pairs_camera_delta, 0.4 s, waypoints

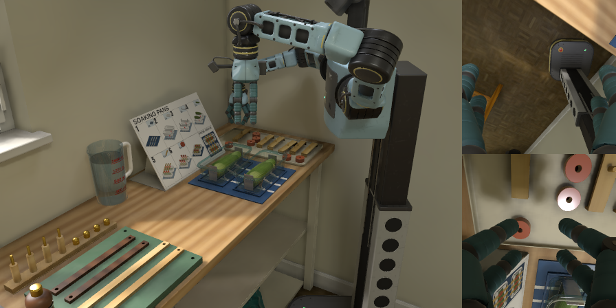R 37 -156 2049, 2 91 41, 92 15 -37, 38, tips 18 -27 131, 19 27 131, -19 27 131, -19 -27 131. L 38 -110 1120, 2 91 41, 5 -41 91, 112, tips 19 66 131, 19 -66 131, -19 -66 131, -19 66 131. Base. Camera 824, -2 -91 -41

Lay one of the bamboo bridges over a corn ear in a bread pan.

R: position x=+14 y=+22 z=+112 rotation rx=+0.2 ry=+5.0 rz=+2.4 thumb thumb_x=+0 thumb_y=+0 thumb_z=+1 index index_x=+0 index_y=+0 index_z=+0 middle middle_x=+0 middle_y=+0 middle_z=+1 ring ring_x=+0 ring_y=+1 ring_z=+0 | L: position x=+0 y=-1 z=+1 | base forward=+0 left=+0 turn_left=+0.0
